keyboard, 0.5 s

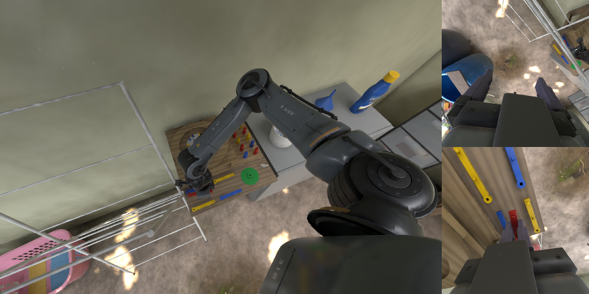R -73 772 187, 0 100 0, 17 0 -98, 13. L -275 281 -176, 0 100 0, 58 0 82, 94. Base. Head -55 62. Camera 835, 0 88 47, 100 0 0

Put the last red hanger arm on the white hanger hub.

R> d24 r77 w26 e47 x13
